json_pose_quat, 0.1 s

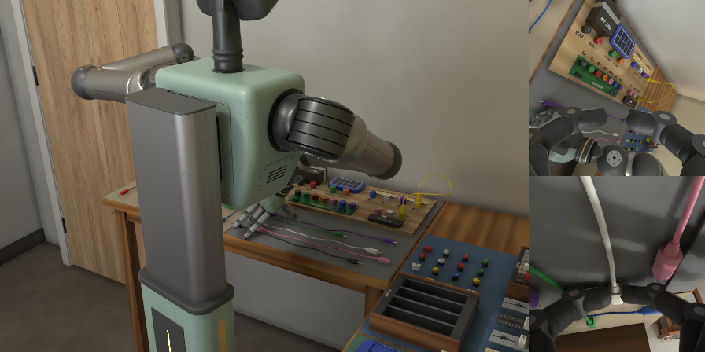R 353 241 -2, -21 51 -83, -97 -24 9, 6, tips 0 -14 128, 23 100 131, 0 10 130, -23 98 133. L 482 346 288, 56 -44 -70, 48 -51 71, 15, tips 0 18 129, 23 -102 129, 0 -16 130, -23 -102 129. Base. Camera -760 -872 849, 66 63 -40, 68 -73 -3
{"right": {"position": [0.353, 0.241, -0.002], "rotation": [0.140, -0.748, 0.599, 0.251], "gripper": 0.006, "thumb": [0.000, -0.014, 0.128], "index": [0.023, 0.100, 0.131], "middle": [0.000, 0.010, 0.130], "ring": [-0.023, 0.098, 0.133]}, "left": {"position": [0.482, 0.346, 0.288], "rotation": [0.339, 0.850, 0.358, 0.187], "gripper": 0.015, "thumb": [0.000, 0.018, 0.129], "index": [0.023, -0.102, 0.129], "middle": [0.000, -0.016, 0.130], "ring": [-0.023, -0.102, 0.129]}, "base": [0.000, 0.000, 0.000]}

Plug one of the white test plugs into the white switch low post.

{"right": {"position": [0.354, 0.241, -0.003], "rotation": [0.141, -0.748, 0.599, 0.250], "gripper": 0.000, "thumb": [0.000, -0.001, 0.119], "index": [0.023, 0.092, 0.137], "middle": [0.000, -0.011, 0.115], "ring": [-0.023, 0.092, 0.138]}, "left": {"thumb": [0.000, 0.017, 0.129]}}
